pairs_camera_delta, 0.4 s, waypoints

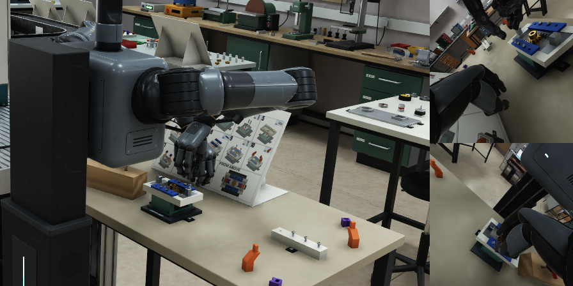R -65 79 1812, -8 95 29, -62 18 -77, 17, tips 16 30 123, 25 64 125, 6 64 125, -13 40 67. L -54 110 1972, -8 95 30, -66 -28 70, 19, tips 17 -29 123, 25 -64 125, 6 -64 125, -13 -41 67. Base. Camera 734, 8 -95 -29

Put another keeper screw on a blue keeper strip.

R: position x=+128 y=+44 z=-65 rotation rx=-1.8 ry=+24.3 rz=+7.8 grip=+1 thumb thumb_x=+0 thumb_y=+0 thumb_z=+0 index index_x=+1 index_y=+0 index_z=+0 middle middle_x=+0 middle_y=+0 middle_z=+0 ring ring_x=+0 ring_y=+0 ring_z=+0 | L: position x=+0 y=+0 z=+0 grip=+1 thumb thumb_x=+0 thumb_y=+0 thumb_z=+0 index index_x=+0 index_y=-1 index_z=+0 middle middle_x=+0 middle_y=+0 middle_z=+0 ring ring_x=+0 ring_y=+0 ring_z=+0 | base forward=+0 left=+0 turn_left=+0.0
